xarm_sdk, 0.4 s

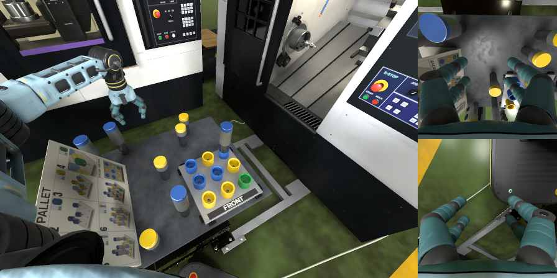R 87 -234 509, 0 0 -100, 0 100 0, 63, tips 19 -40 131, 19 40 131, -19 40 131, -19 -40 131. L 523 466 1068, 3 2 -100, 71 -71 1, 60, tips 19 38 131, 19 -38 131, -19 -38 131, -19 38 131. Base. Head 17 49. Camera 127 25 1509, 63 19 -75, 30 -96 0
right.set_servo_cartesian([87.0, -234.1, 508.7, -179.9, -0.1, 180.0])
right.set_gripper_position(481)
right.move_thumb(18.6, -39.8, 130.9)
right.move_index(18.6, 39.6, 131.2)
right.move_middle(-18.6, 39.6, 131.2)
right.move_ring(-18.6, -39.6, 131.2)
left.set_servo_cartesian([523.2, 465.6, 1067.9, 179.6, -1.7, 45.1])
left.set_gripper_position(455)
left.move_thumb(18.8, 37.8, 130.8)
left.move_index(18.6, -38.1, 131.1)
left.move_middle(-18.6, -38.1, 131.1)
left.move_ring(-18.6, 38.2, 130.8)
base.move(0.0, 0.0, 0.0)
head.move(17.2, 48.7)

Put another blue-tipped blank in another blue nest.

right.set_servo_cartesian([86.8, -233.7, 508.7, -180.0, -0.1, 180.0])
right.move_thumb(18.6, -39.2, 131.2)
right.move_index(18.6, 39.6, 131.4)
right.move_middle(-18.6, 39.6, 131.4)
right.move_ring(-18.6, -39.6, 131.4)
left.set_servo_cartesian([497.2, 565.1, 1051.8, 179.9, -0.4, 45.0])
left.set_gripper_position(454)
left.move_index(18.6, -38.0, 131.1)
left.move_middle(-18.6, -38.9, 131.0)
left.move_ring(-18.6, 38.1, 130.9)
base.move(-0.1, 0.0, 0.0)
